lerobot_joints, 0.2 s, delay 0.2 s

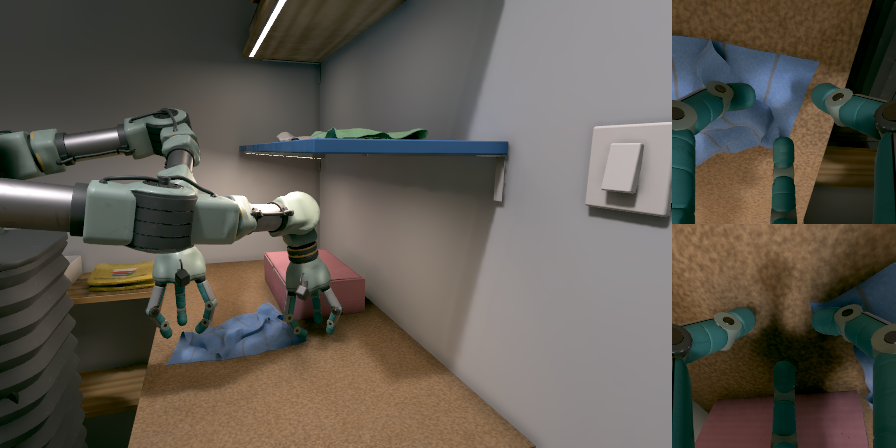R joints 81 -1 -88 39 -130 89 66, 678 -14 29, 18 4 -98, -63 77 -9, 47, tips 0 -32 147, 27 16 147, -27 16 147. L joints 103 7 -116 105 -104 75 -72, 419 -17 66, 0 0 -100, -82 -57 0, 47, tips 0 31 147, 27 -16 147, -27 -16 147. Torso joints 309. Base. Camera 458 -805 385, 31 94 -17, 95 -31 1
{"right_j1.pos": 80.8, "right_j2.pos": -1.0, "right_j3.pos": -87.8, "right_j4.pos": 39.4, "right_j5.pos": -129.7, "right_j6.pos": 89.1, "right_j7.pos": 65.5, "right_grip.pos": 33, "right_thumb_x.pos": 0.0, "right_thumb_y.pos": -31.6, "right_thumb_z.pos": 146.8, "right_index_x.pos": 26.9, "right_index_y.pos": 15.5, "right_index_z.pos": 146.6, "right_middle_x.pos": -27.2, "right_middle_y.pos": 16.2, "right_middle_z.pos": 147.0, "left_j1.pos": 103.5, "left_j2.pos": 7.0, "left_j3.pos": -116.1, "left_j4.pos": 105.3, "left_j5.pos": -103.6, "left_j6.pos": 74.5, "left_j7.pos": -72.4, "left_grip.pos": 33, "left_thumb_x.pos": 0.0, "left_thumb_y.pos": 31.0, "left_thumb_z.pos": 147.2, "left_index_x.pos": 27.2, "left_index_y.pos": -16.1, "left_index_z.pos": 147.0, "left_middle_x.pos": -27.2, "left_middle_y.pos": -16.1, "left_middle_z.pos": 147.0, "t1.pos": 308.9, "forward.pos": 0.0, "left.pos": 0.0, "turn_left.pos": 0.0}

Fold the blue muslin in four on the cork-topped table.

{"right_j1.pos": 80.2, "right_j2.pos": -1.4, "right_j3.pos": -87.7, "right_j4.pos": 38.4, "right_j5.pos": -129.7, "right_j6.pos": 88.3, "right_j7.pos": 65.3, "right_grip.pos": 33, "right_thumb_x.pos": 0.0, "right_thumb_y.pos": -31.7, "right_thumb_z.pos": 146.8, "right_index_x.pos": 26.6, "right_index_y.pos": 15.8, "right_index_z.pos": 146.7, "right_middle_x.pos": -27.3, "right_middle_y.pos": 16.4, "right_middle_z.pos": 147.0, "left_j1.pos": 103.5, "left_j2.pos": 7.0, "left_j3.pos": -116.1, "left_j4.pos": 105.3, "left_j5.pos": -103.6, "left_j6.pos": 74.5, "left_j7.pos": -72.4, "left_grip.pos": 33, "left_thumb_x.pos": 0.0, "left_thumb_y.pos": 30.7, "left_thumb_z.pos": 147.1, "left_index_x.pos": 27.2, "left_index_y.pos": -16.2, "left_index_z.pos": 147.0, "left_middle_x.pos": -27.3, "left_middle_y.pos": -16.3, "left_middle_z.pos": 147.0, "t1.pos": 308.9, "forward.pos": 0.1, "left.pos": 0.0, "turn_left.pos": 0.0}
